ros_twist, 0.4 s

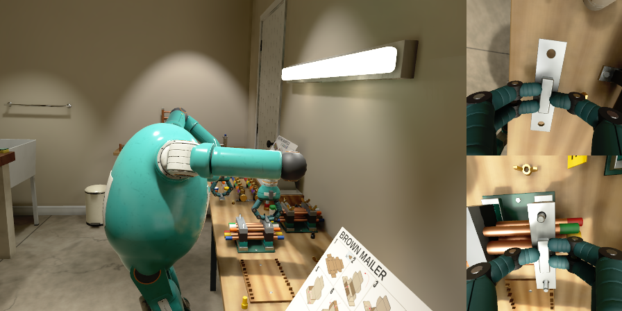R 382 -53 95, -4 0 -100, 99 -15 -4, 9, tips 0 -14 129, 12 12 130, -12 12 130. L 314 468 37, 0 1 -100, 100 -4 0, 9, tips 0 15 129, 12 -11 130, -12 -13 129. Base. Camera -98 -1307 607, 25 95 -19, 97 -25 3

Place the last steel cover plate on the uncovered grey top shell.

right_twist: {linear: {x: 0.000, y: 0.000, z: -0.001}, angular: {x: 0.00, y: 0.00, z: 0.00}}
right_gripper: {position: 0.000}
right_thumb: {thumb_x: 0.000, thumb_y: 0.000, thumb_z: 0.000}
right_index: {index_x: 0.000, index_y: 0.000, index_z: 0.000}
right_middle: {middle_x: 0.000, middle_y: 0.000, middle_z: 0.000}
left_twist: {linear: {x: 0.013, y: -0.217, z: 0.152}, angular: {x: 0.00, y: 0.00, z: 0.00}}
left_gripper: {position: 0.000}
left_thumb: {thumb_x: 0.000, thumb_y: 0.000, thumb_z: 0.000}
left_index: {index_x: 0.000, index_y: 0.000, index_z: 0.000}
left_middle: {middle_x: 0.000, middle_y: 0.000, middle_z: 0.000}
cmd_vel: {linear: {x: 0.000, y: 0.000}, angular: {z: 0.000}}
